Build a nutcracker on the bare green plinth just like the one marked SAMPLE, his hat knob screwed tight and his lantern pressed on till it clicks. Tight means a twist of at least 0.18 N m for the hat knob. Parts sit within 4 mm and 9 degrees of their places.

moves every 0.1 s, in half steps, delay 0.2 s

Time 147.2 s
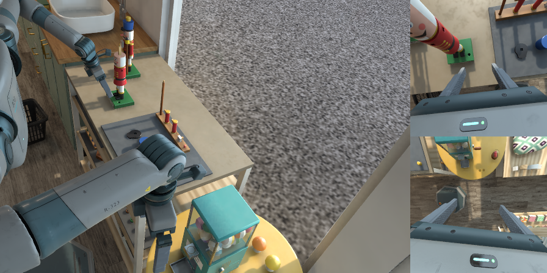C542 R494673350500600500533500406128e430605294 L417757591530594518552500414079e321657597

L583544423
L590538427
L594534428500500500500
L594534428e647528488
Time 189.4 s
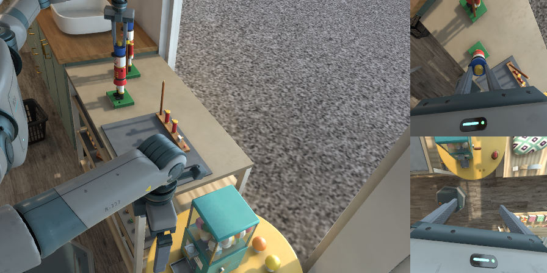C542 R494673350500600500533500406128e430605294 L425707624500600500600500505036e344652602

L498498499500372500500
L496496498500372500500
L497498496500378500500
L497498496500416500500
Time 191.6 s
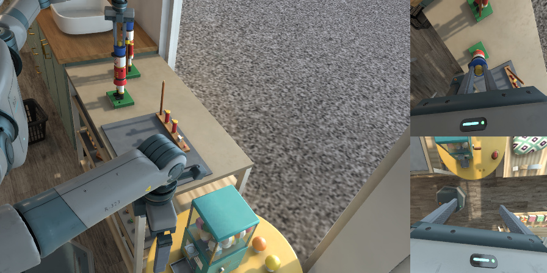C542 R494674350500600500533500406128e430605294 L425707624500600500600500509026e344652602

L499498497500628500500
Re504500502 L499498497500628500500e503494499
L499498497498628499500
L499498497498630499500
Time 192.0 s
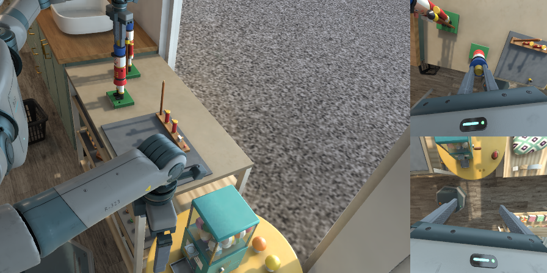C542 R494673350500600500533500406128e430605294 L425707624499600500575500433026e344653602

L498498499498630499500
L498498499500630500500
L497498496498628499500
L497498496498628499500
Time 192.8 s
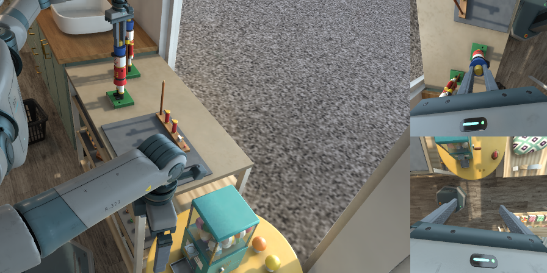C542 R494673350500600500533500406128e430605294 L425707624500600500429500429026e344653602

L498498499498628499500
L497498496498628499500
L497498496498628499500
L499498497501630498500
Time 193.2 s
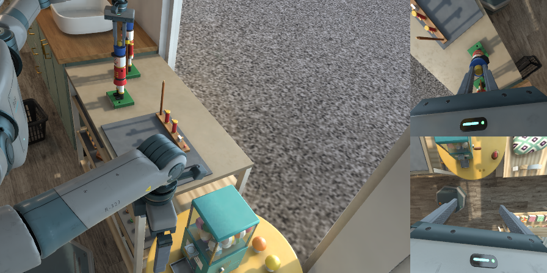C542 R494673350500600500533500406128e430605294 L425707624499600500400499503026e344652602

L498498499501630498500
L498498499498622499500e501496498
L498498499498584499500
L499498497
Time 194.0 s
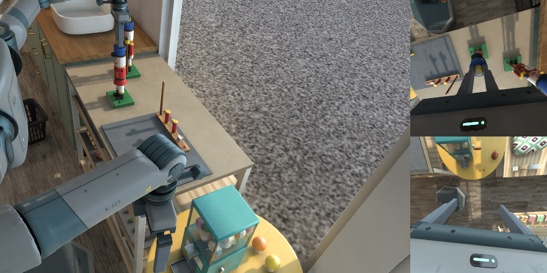C542 R494674350500600500533500406128e430605294 L425707624500600500456500590026e344652602

L498498499500454500500
L498498499500412500500
L496498498500384500500
L496498498500374500500
L498498499500372500500
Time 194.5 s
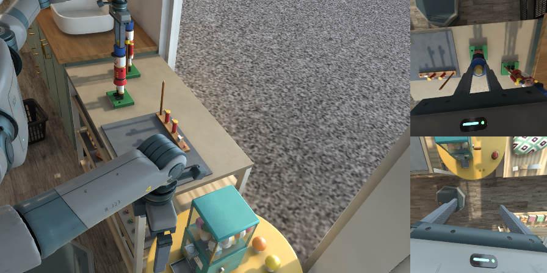C542 R494674350500600500533500406128e430605294 L425707624500600500435500576036e344652602

L498498499500370500500
Re503498504 L499498497500370500500e503494499
L499498497502372501500
L498496499502372501500
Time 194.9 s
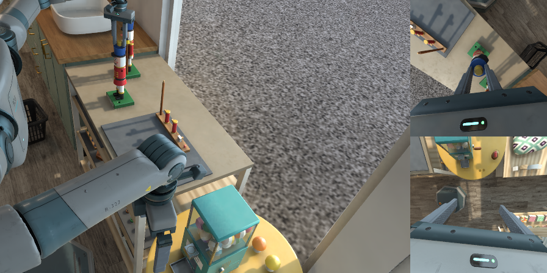C542 R494673350500600500533500406128e430605294 L425707624500600499400500506036e344653602

L496498498500372500500
L496498498500370500500
L496498498500372500500
L498498499500372500500
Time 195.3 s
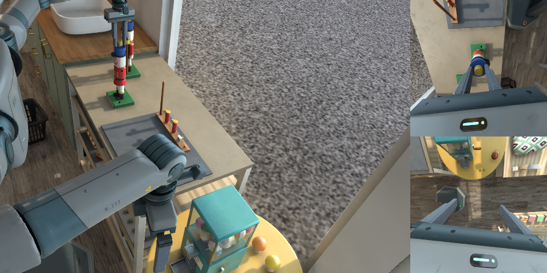C542 R494673350500600500533500406128e430605294 L426707624500600500420500440036e344652602

L499498497500372500500
Re503498504 L499498497500370500500e504496500
L499498497500370500500
L498498499500372500500
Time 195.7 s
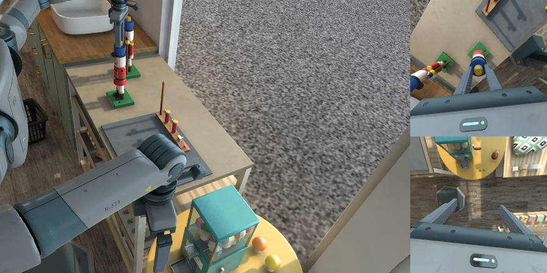C542 R494673350500600500533500406128e430605294 L425707624500600500499500400036e344653602

L496498498500372500500
L496498498500372500500
L496498498500370500500
L498498499500370500500e504496500
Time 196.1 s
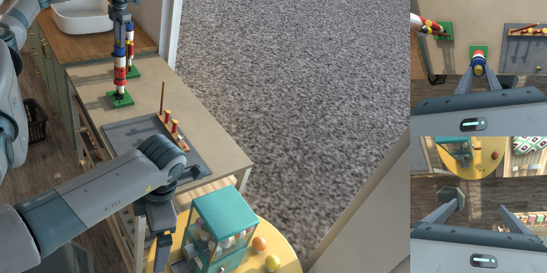C542 R494673350500600500533500406128e430605294 L425707624500600500572500431036e344652602

L498498499500372500500
L499498497500372500500
L499498497500372500500
L498498499500372500500
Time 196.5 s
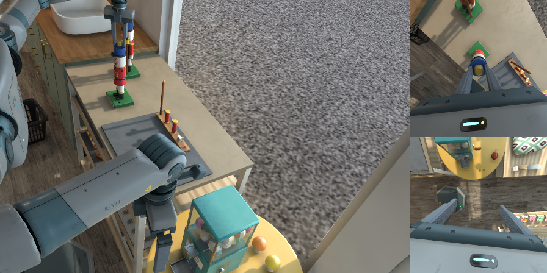C542 R494673350500600500533500406128e430605294 L425707624500600500600500495036e344652602

L498498499500370500500
L498498499500370500500
Re503498504 L496498498500378500500e502494501
L496498498500416500500
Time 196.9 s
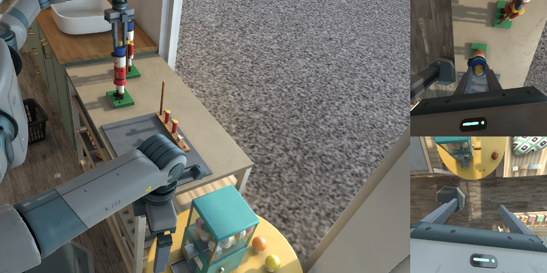C542 R494674350500600500533500406128e430605294 L425707624500600500572501569036e344652602

hold
hold
L499498497500500500485
hold
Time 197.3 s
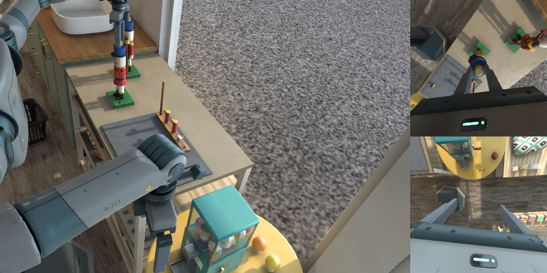C542 R494673350500600500533500406128e430605294 L425707624500600499513501599036e344652602

hold
L498498499
hold
hold
L498498499501544498500
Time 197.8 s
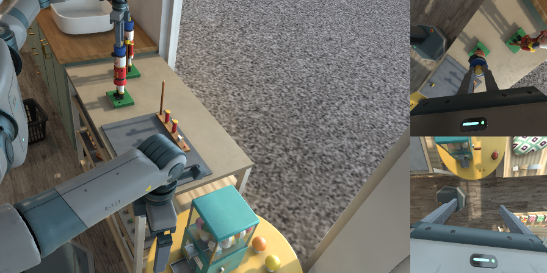C542 R494673350500600500533500406128e430605294 L425707624500600499513501599026e344652602

L498498499501590498500
L499498497501620498500
L499498497500626500500
L499498497500628500500
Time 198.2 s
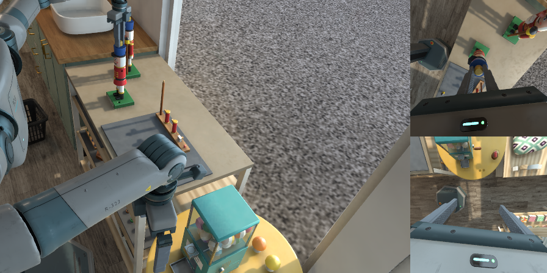C542 R494673350500600500533500406128e430605294 L425707624500600499546501589026e344652602

L498498499500628500500
L496498498500630500500
Re503498504 L496498498500630500500e500494500
Re504506502 L499498497500628500500
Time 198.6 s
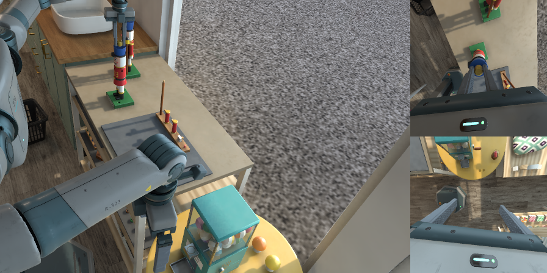C542 R494673350500600500533500406128e430605294 L425707624499600500596501529026e344652602

L499498497498628499500
L499498497498628499500
L498498499498630499500
L498498499501630498500
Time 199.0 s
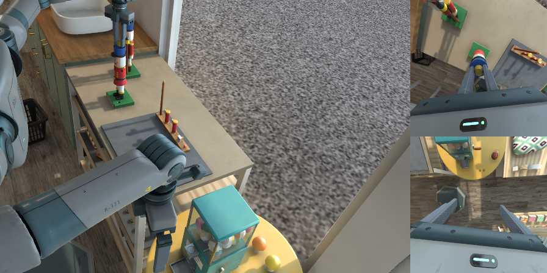C542 R494673350500600500533500406128e430606294 L425707624499600500587500450026e344652602

L499498497501628498500e501498498
L497498496500628500500
L499498497500628500500
L499498497498630499500
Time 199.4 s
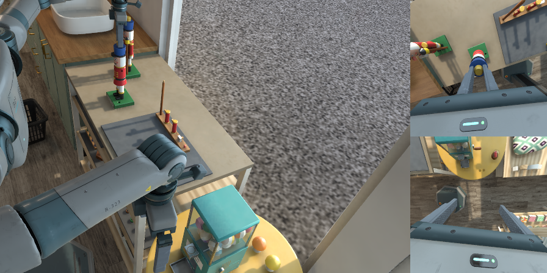C542 R494673350500600500533500406128e430606294 L425707624500600500523500403026e344652602

L498498499498630499500
L496498498498628499500e501496498
L496498498500628500500
L497498496500628500500
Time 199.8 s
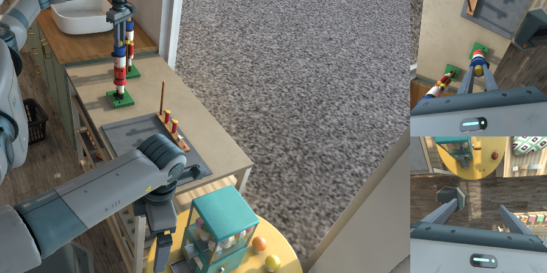C542 R494673350500600500533500406128e430606294 L426707624500600500445500417026e344653602

L497498496500628500500
L499498497500628500500
L498498499500630500500
L498498499498630499500
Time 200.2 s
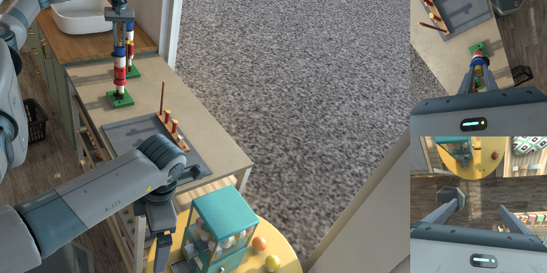C542 R494674350500600500533500406128e430605293 L425707624500600500402500482026e344652602

Re503498504 L498498499498630499500e503494499
L499498497500628500500
L499498497500620500500
L497498496500584500500
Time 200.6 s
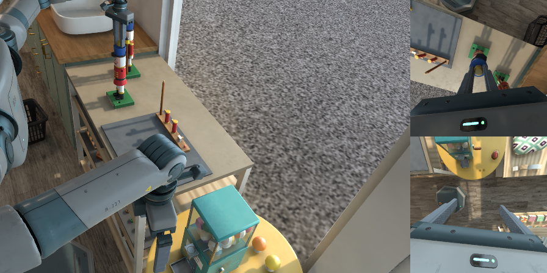C542 R494674350500600500533500406128e430605294 L425707624500600500414500551026e344652602

hold
hold
hold
L498498499
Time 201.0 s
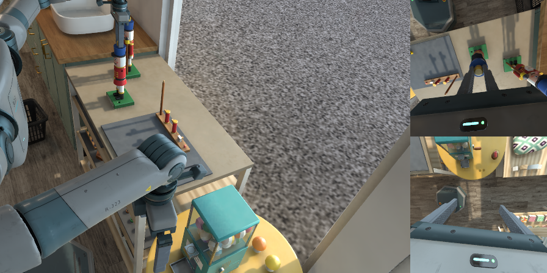C542 R494673350500600500533500406128e430605294 L425707624499600500455500589026e344652602

L498498499498494499510
L498498499500456500500
L499498497500412500500
L499498497500382500500
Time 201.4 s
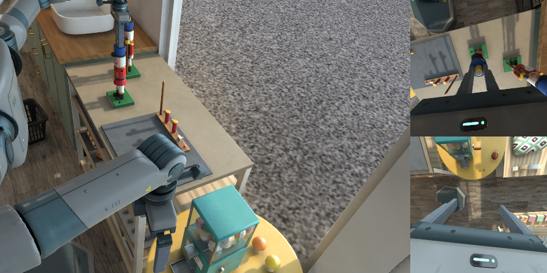C542 R494673350500600500533500406128e430605294 L425707624500600500453500588037e344652602

L498498499500374500500
L496498498500372500500
Re503498504 L496498498500372500500e502496501
L498498499502372501500
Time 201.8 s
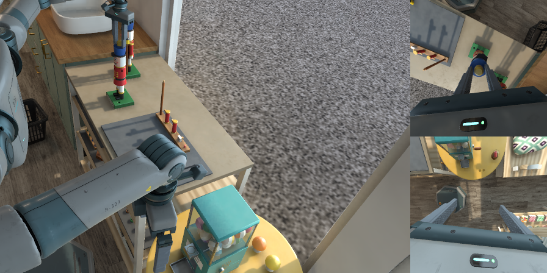C542 R494673350500600500533500406128e430605294 L426707624500600500407500536036e344652602

L498496499502372501500
L499498497500370500500
L499498497500370500500
L496498498500372500500
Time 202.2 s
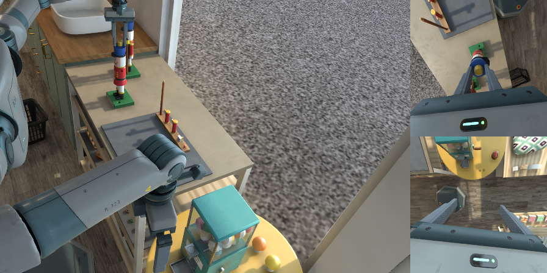C542 R494673350500600500533500406128e430605294 L425707624500600500410500457036e344652602

L496498498500372500500
Re504500502 L496498498500372500500e503494499
L498498499500372500500
L498496499500372500500
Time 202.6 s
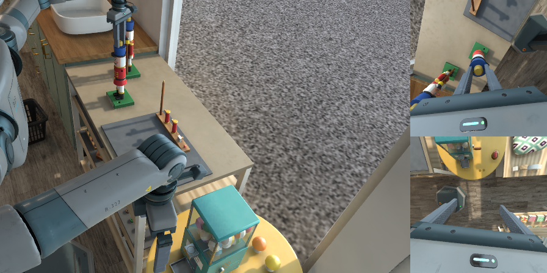C542 R494673350500600500533500406128e430605294 L425707624500600500470500405036e344653602

L499498497500372500500
L499498497500372500500
L498498499500372500500
L496498498500370500500
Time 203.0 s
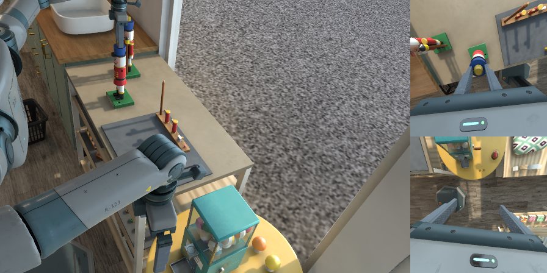C542 R494673350500600500533500406128e430605294 L425707624500600500539500408036e344652602

L496498498500370500500
Re504500502 L498498499500372500500e504494500
L498498499500372500500
L499498497500372500500
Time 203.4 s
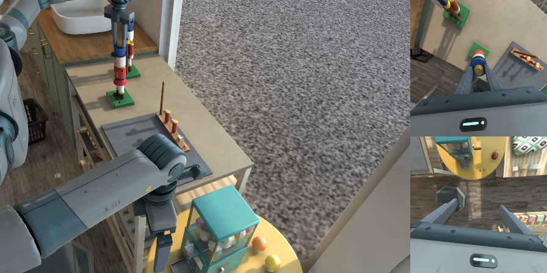C542 R494673350500600500533500406128e430605294 L425707624500600500594500465036e344653602

L497498496500372500500
L498498499500372500500
L498498499500372500500
L498498499500370500500
